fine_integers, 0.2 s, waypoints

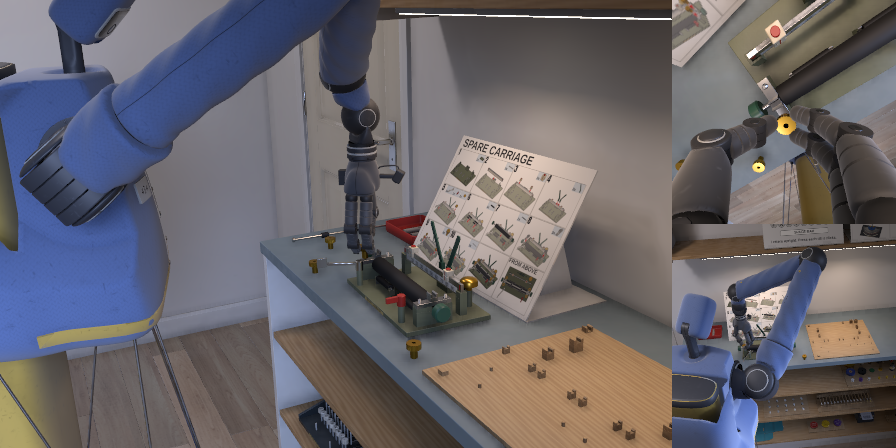R 585 -15 94, 0 1 -100, -42 -91 -1, 14, tips 0 -19 176, 15 16 178, -15 18 178. Base. Camera 323 -1454 597, 13 94 -30, 99 -15 -5
58539,-1504,9450,-30578,6788,-2,1376,0,-1905,17629,1517,1647,17792,-1517,1794,17774,0,0,0

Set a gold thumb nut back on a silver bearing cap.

58654,-1594,9429,-28326,13368,-13,44,0,-1199,17358,1517,1187,17588,-1517,1218,17585,-1,-1,0
